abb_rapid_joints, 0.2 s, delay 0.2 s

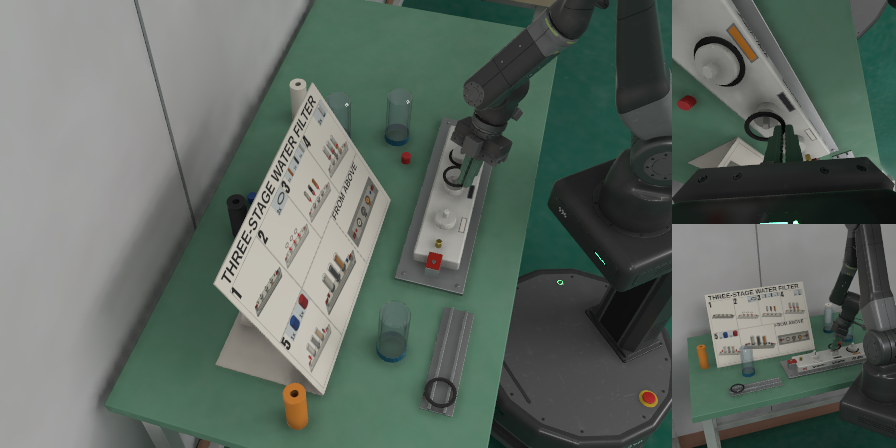R joints 39 33 115 39 27 -94, 336 -201 90, 31 13 -94, -36 93 1, 4. Torso joints 509. Base. Camera 988 610 1248, -25 -56 -79, -91 41 -1
MoveAbsJ [38.5,33.4,115.2,39.2,27.4,-94.3], vmax, fine, tool0;
g_MoveTo 3.8;
Set_torso [508.9];
Set_base [0.0,0.0,0.0];

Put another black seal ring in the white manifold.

MoveAbsJ [39.8,36.9,114.1,44.2,27.0,-100.5], vmax, fine, tool0;
g_MoveTo 0.2;
